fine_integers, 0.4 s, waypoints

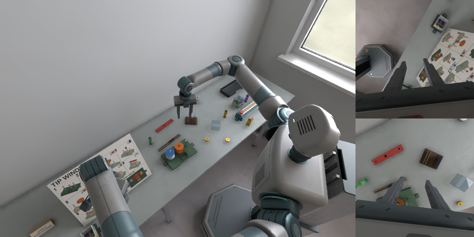R 588 -281 152, 0 1 -100, -86 -51 0, 64. L 640 337 312, -1 0 -100, 99 16 -1, 50. Base. Camera 337 460 1077, 24 -59 -77, -93 -36 -1
58780,-28134,15230,-27223,15557,24,6362,63996,33742,31158,-20270,-23938,47,5008,0,0,0

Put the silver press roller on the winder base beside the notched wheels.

58482,-45285,15223,-29143,11574,30,6362,63996,33717,31158,-20262,-23929,29,5008,1,6,-1
